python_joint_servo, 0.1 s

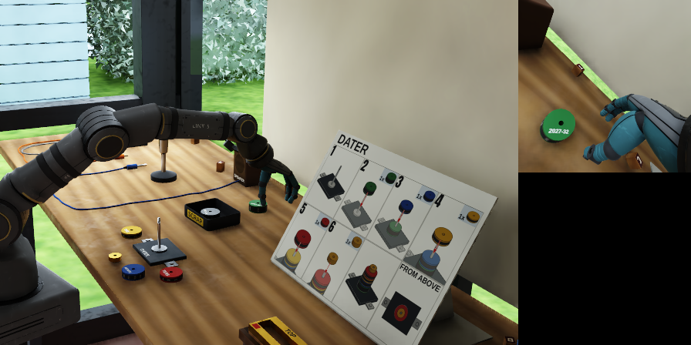R joints 37 45 31 60 -29 43 13, 644 -197 843, 0 0 -100, 95 -32 0, 54, tips 12 6 105, 20 73 105, 5 73 106. Torso joints 369. Base. Camera -510 -1295 1459, 67 67 -33, 72 -70 4
arm.servo_j([0.640, 0.786, 0.536, 1.051, -0.512, 0.758, 0.226])
arm.gripper.move(0.054)
arm.move_thumb(0.012, 0.006, 0.105)
arm.move_index(0.020, 0.073, 0.105)
arm.move_middle(0.005, 0.073, 0.106)
torso.move(0.369)
base.move(0.000, 0.000, 0.000)

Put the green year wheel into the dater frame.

arm.servo_j([0.634, 0.773, 0.532, 1.069, -0.514, 0.753, 0.241])
arm.move_middle(0.005, 0.074, 0.106)
